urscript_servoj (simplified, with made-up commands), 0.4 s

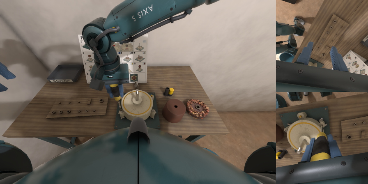R joints 128 -5 -115 95 -49 64 76, 347 85 193, -2 -1 -100, -10 100 -1, 29. L joints 132 85 -101 119 -71 115 -33, 311 389 296, 0 0 -100, 94 34 0, 44. Torso joints 388. Base. Head 0 50. Camera 107 0 491, 64 0 -77, 0 -100 0
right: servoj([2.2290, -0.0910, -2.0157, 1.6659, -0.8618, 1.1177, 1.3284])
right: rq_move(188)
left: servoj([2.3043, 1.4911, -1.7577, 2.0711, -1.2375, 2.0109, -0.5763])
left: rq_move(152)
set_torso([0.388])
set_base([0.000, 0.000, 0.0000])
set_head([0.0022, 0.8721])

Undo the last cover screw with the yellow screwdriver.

right: servoj([2.3793, -0.1646, -2.1509, 1.6811, -0.6485, 0.9859, 2.1327])
right: rq_move(254)
left: servoj([2.3042, 1.4927, -1.7576, 2.0718, -1.2380, 2.0107, -0.5769])
